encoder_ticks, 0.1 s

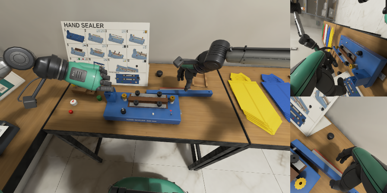R joints 109 46 -114 105 63 -51 60, 555 -133 90, -8 0 -100, 98 21 -8, 55, tips 15 12 124, 24 82 125, 7 82 125, -10 40 66, -22 40 59. L joints 25 75 -18 127 103 -53 -84, 447 184 164, 57 -16 -81, 25 97 -1, 19, tips 17 -23 106, 17 -70 108, 6 -43 74, -10 -40 66, -21 -39 59. Torso joints 214. Base. Head 4 43. Camera 151 6 496, 61 6 -79, 8 -100 -1
3283,2577,752,3242,2769,1472,2725,55,15,12,124,24,82,125,7,82,125,-10,40,66,-22,40,59,2334,2905,1838,3488,3221,1450,1092,19,17,-23,106,17,-70,108,6,-43,74,-10,-40,66,-21,-39,59,214,0,0,2048,2098,2534

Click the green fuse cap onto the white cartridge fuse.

3261,2535,755,3177,2781,1438,2766,56,15,12,124,24,82,125,7,83,125,-10,40,66,-21,40,59,2436,2854,1790,3438,3190,1332,1214,19,17,-23,106,17,-71,108,6,-43,74,-10,-40,66,-21,-39,59,214,0,0,2048,2098,2534
